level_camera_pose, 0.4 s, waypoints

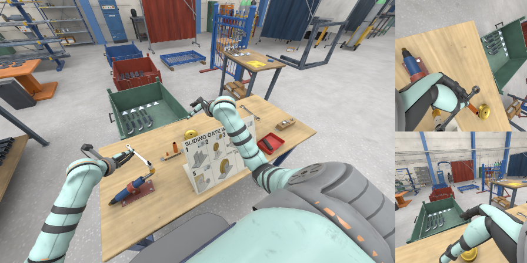R -32 378 500, -77 62 14, 17 0 98, 81, tips 13 -9 103, 20 84 106, 5 89 105. L -290 482 340, 51 17 84, 40 -92 -6, 0, tips 13 -34 104, 19 -44 105, 5 -43 105. Base. Head -29 46. Camera 712, 0 72 69, 100 0 0
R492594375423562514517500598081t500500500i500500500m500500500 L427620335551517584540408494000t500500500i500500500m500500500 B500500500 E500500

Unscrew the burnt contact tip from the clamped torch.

R484598366433574502497494600051t500517501i501486499m500479500 L423619337554517583540408493000t502471483i497515492m498517489 E500499
